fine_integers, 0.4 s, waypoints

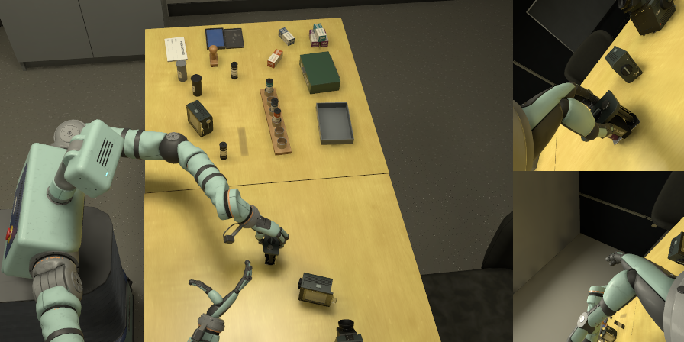R 571 -281 1002, -22 85 48, 97 24 2, 81, tips 13 -31 89, 18 110 90, 3 110 91. L 729 -127 821, 14 -3 -99, -97 22 -14, 31, tips 13 -18 104, 18 -61 105, 3 -61 106. Camera 565 -933 2258, 8 59 -80, 99 -11 2
57141,-28114,100167,-6874,-9128,-12040,8060,1325,-3119,8902,1795,11034,8977,339,11044,9089,72862,-12656,82110,-19048,23793,-1720,3074,1307,-1757,10388,1781,-6076,10510,346,-6107,10552

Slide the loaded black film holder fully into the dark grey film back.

57795,-26617,99766,-6744,-9175,-11807,8060,1329,-3145,8880,1767,11027,9005,339,11065,9113,68392,-8773,91578,-14292,27033,-2205,1632,1388,-3089,10110,1746,-5085,10306,355,-5529,10405
